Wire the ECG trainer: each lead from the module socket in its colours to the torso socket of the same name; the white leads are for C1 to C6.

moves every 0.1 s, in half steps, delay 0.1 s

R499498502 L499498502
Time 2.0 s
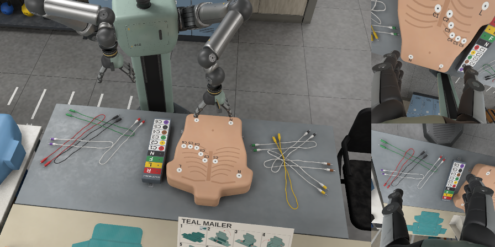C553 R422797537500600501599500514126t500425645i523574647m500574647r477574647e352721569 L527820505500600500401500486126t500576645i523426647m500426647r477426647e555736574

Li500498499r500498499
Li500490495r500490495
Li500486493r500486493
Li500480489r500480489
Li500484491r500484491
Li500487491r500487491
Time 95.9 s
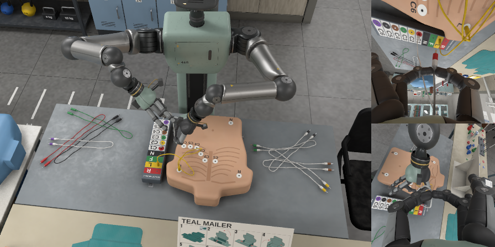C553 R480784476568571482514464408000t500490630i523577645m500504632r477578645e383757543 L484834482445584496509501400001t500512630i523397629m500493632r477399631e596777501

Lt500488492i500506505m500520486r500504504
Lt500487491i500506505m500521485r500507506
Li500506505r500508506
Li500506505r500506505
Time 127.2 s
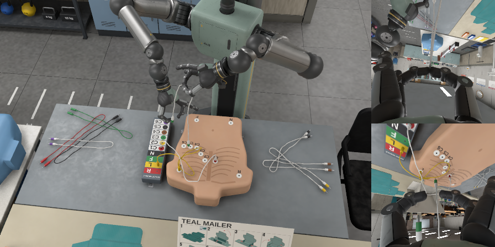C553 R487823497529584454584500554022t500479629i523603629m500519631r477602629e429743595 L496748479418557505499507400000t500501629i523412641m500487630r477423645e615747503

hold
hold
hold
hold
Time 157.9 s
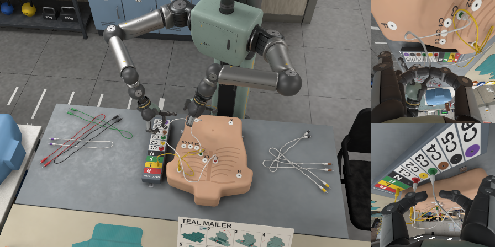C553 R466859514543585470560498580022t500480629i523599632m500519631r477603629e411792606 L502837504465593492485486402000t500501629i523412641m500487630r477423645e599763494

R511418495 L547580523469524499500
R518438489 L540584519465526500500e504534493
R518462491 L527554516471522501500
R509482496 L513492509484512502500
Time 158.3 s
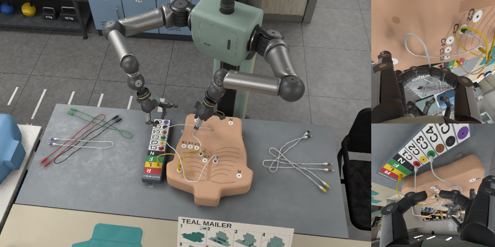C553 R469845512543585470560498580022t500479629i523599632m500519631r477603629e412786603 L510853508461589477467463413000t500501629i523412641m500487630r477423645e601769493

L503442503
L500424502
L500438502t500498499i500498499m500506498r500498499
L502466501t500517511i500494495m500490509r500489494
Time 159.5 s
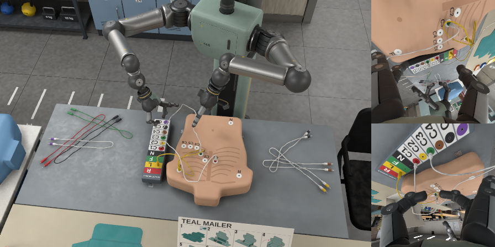C553 R469845512543585470560498580022t500479629i523599632m500519631r477603629e412786603 L512833509461589476467462414102t500561645i523403634m500441647r477398629e606758496

L503486505
L503492503
Li500498498
hold
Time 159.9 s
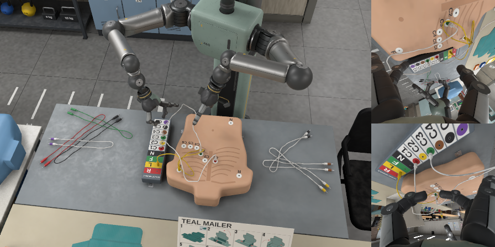C553 R469845512543585470560498580022t500479629i523599632m500519631r477603629e412786603 L513831509461589476467462414102t500561645i523397629m500441647r477398629e606756497

hold
L511480501511498503500t500497500m500502500
R500496502 L520460499523494509500t500493500m500505500
R502494501 L531456490532492515500t500490500m500509500
R504492501 L540464480541490517500t500490500m500511500
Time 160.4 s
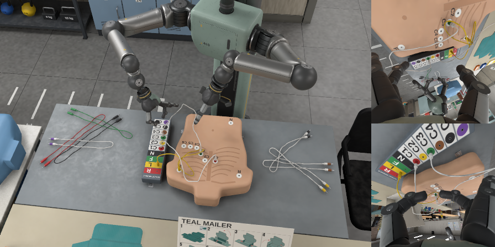C553 R469844512543585470560498580022t500479629i523599632m500519631r477603629e412785603 L515826509457589485471471409096t500557645i523397629m500443647r477398629e619759498

R502490501 L548476461550490518500t500492500m500511500
R502488501 L552490446555490521500t500494500m500511495
R500484500 L556510428555492521500t500495500m500511491
R500482502 L561528413552494518500t500494497m500511486
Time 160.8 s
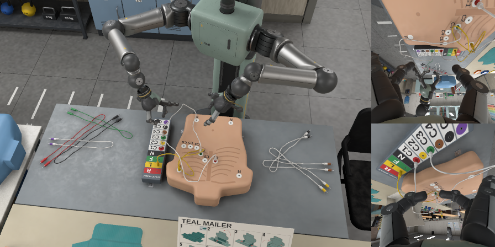C553 R470842512543585470560498580022t500479629i523599632m500519631r477603629e412784603 L527822498443580518481508402071t500549645i523397629m500459643r477398629e640773505

R500480502 L562544400545498514500t500493494m500510488
R500480502 L554554402533502508500t500492491m500510492e484518485
R499478502 L549560405519506501500t500491488m500510496e456502472
R499480502 L544564404507510496500t500490488m500510498e433488461
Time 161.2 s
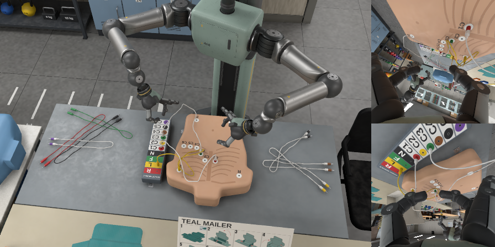C553 R470838512542585470560498580022t500479629i523599632m500519631r477603629e412782603 L540834476438568539478533408049t500539637i523397629m500472631r477398629e639778503

R499480504 L537566408495514489500t500491492m500510500
R499480504 L533568407483516482500t500492496m500505500
R499480502 L526566413469520475500t500494499m500505500
R499482504 L518564421461524466500t500494500
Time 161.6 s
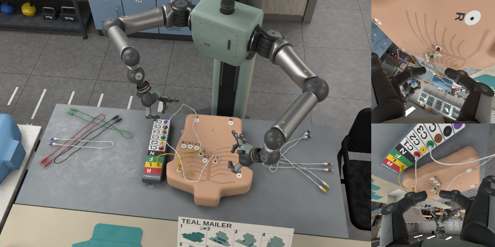C553 R470834512543585470560498580022t500479629i523599632m500519631r477603629e412780603 L547847458448576540472529409032t500530628i523397629m500480631r477398629e618773495

R501484504e501488498 L506552441458522465500t500495501
R499490504e501492498 L495536464459518469500t500494501
R501492504e500498498 L492522483467514475500t500495500
Re500500498 L486510495475510482500t500495500
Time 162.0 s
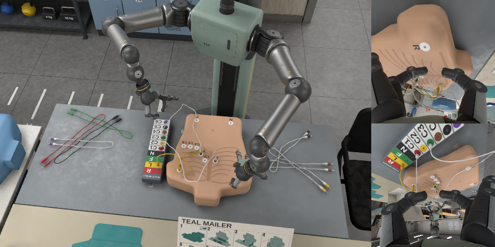C553 R469832512543585470560498580022t500479629i523599632m500519631r477603629e412779603 L549859445473594522462511408024t500524629i523397629m500482630r477398629e607770493

L490504500485506489500t500498499
Lt500498499i500502501m500506498r500501502
Li500500499m500501500r500499500
Li500499500m500502499r500500501
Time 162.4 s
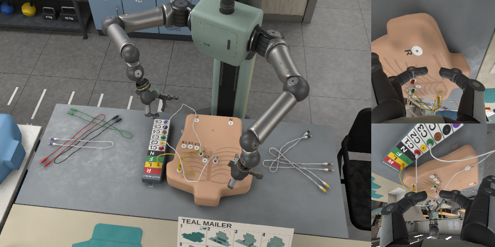C553 R469831512543585470560498580022t500479629i523599632m500519631r477603629e413779603 L547860445480597515459505409018t500521629i523399630m500484630r477398629e606769493

Lt500498500m500498501
Lm500498501
L499498504
R499500504 L500498506r500499499
hold
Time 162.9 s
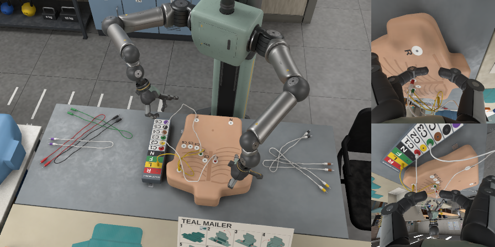C553 R469831512543585470560498580022t500479629i523599632m500519631r477603629e412779603 L547860445480597515459505409018t500519629i523397629m500483631r477398630e606769493

hold
hold
B499499504
B496497516
B491494532
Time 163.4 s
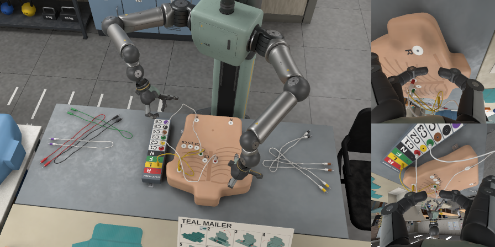C553 R470832512543585471559498581022t500479629i523599632m500519631r477603629e413779601 L548860445480597514460505409018t500519629i523397629m500483631r477397629e608769495

B487491547
B485489557
B483488564
B482487568
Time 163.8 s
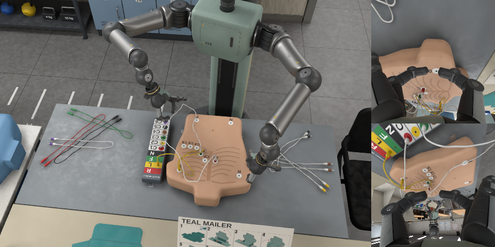C553 R487831508547585477546498589022t500479629i523599632m500519631r477603629e417779586 L575860454478597511474505404018t500519629i523397629m500483631r477397629e628769514

B483487564
B485489557
B488491547
B491494533
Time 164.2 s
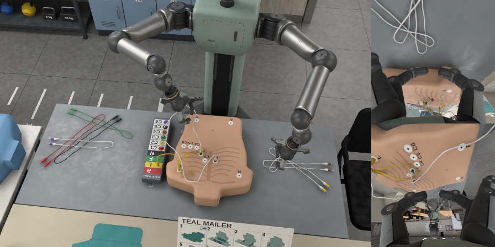C553 R510831507550585487527498596022t500479629i523599632m500519631r477603629e424779571 L607860472476597506494505400018t500519629i523397629m500483631r477397629e645769537

B496497516
hold
hold
hold
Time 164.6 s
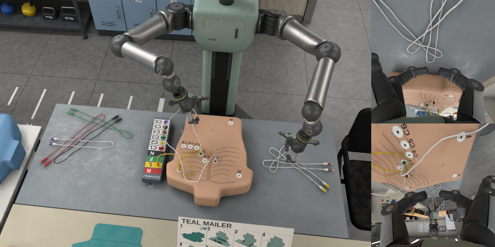C553 R513832507551585489525498597022t500479629i523599632m500519631r477603629e426779568 L611860474476597506497505400018t500519629i523397629m500483631r477397629e647769541

hold
hold
hold
hold
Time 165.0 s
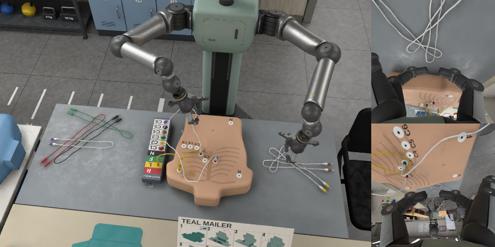C553 R513832507551585489525498597022t500479629i523599632m500519631r477603629e426779569 L611860474476597506497505400018t500519629i523397629m500483631r477397629e647769541

hold
L497524503
L497552505500502500500
L497574505
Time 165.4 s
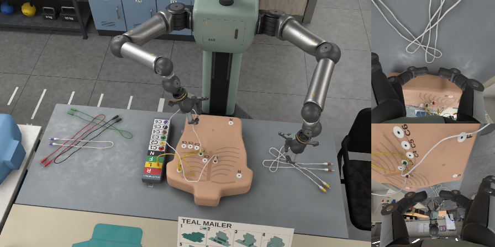C553 R513832507551585489525498597022t500479629i523599632m500519631r477603629e426779569 L610864474476597506497505400018t500519629i523397629m500483631r477397629e646772540

L497584503500502500500
L497584503
L497578503
L499560502
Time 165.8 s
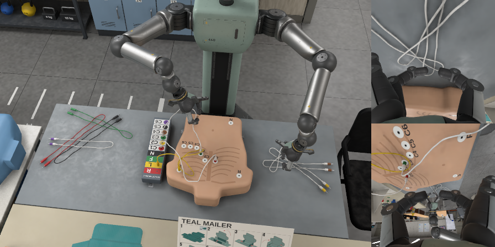C553 R513832507551585489525498597022t500479629i523599632m500519631r477603629e426779569 L610882474476597507495506400018t500519629i523397629m500483631r477397629e644782538

L501538504498500500500
L501522504
L499510502t500498500m500502500
L499506504t500496501m500505500
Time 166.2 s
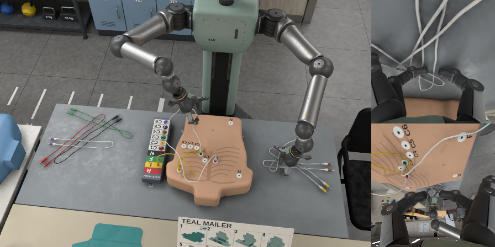C553 R513831507551585489525498597022t500479629i523599632m500519631r477603629e426779569 L609890474475597506495505400017t500518628i523397629m500483631r477397629e643786537

hold
Lm500505500
Lt500497501m500505500
Lm500505500
